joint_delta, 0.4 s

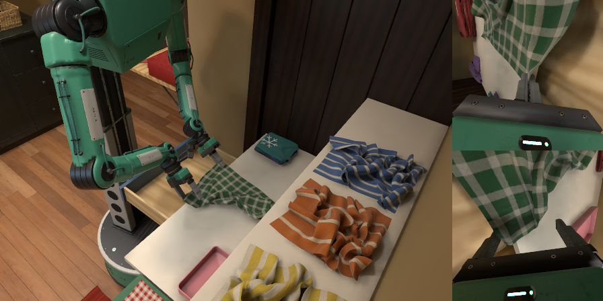R joints 22 25 -101 90 -22 -80 29, 349 -117 805, 66 -16 -73, 71 -18 68, 105. L joints -11 24 -51 87 -58 -33 -6, 371 114 796, 77 -18 -61, -59 16 -79, 2. Torso joints 925. Base. Camera 810 -865 1812, -30 69 -66, 91 42 3

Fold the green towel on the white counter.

R493493496485474492512490 L500500500500500500500498 B500500500
